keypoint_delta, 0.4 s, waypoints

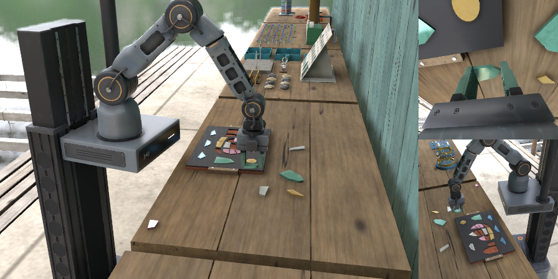R 127 629 1335, 0 100 0, 98 0 -18, 43. Base. Camera 1506, -1 38 92, 100 2 0

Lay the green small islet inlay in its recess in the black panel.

R478500647506500500494500501 B500500500
